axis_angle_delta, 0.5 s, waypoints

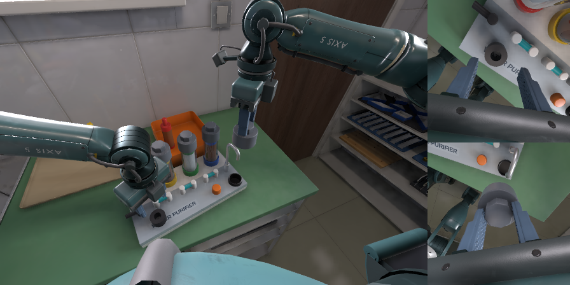R 421 -180 1100, 0 0 -100, 75 -66 0, 37. L 377 73 932, 7 6 -100, 65 -76 1, 56. Base. Camera 110 -21 1361, 71 -18 -68, -25 -97 0

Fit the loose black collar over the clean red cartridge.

right position: 0.0 0.0 0.0; rotation: 0.03 0.08 1.00 0.1; gripper: 2.7
left position: -0.3 0.1 -7.1; rotation: -0.54 0.57 0.62 6.6
base: 0.0 0.0 0.0
